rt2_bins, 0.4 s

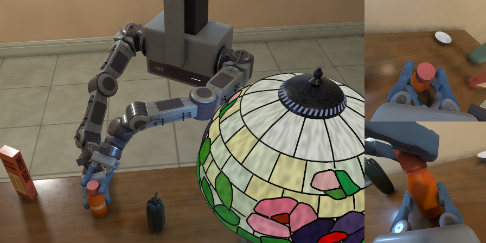R 651 26 47, 74 67 -7, 67 -74 0, 45. L 650 29 122, 89 3 -46, 3 -100 0, 44. Base. Camera 1141 577 983, -66 -35 -67, -46 89 -1

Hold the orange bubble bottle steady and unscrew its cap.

0 128 128 128 128 128 128 125 128 128 128 127 127 70 97 128 128 128
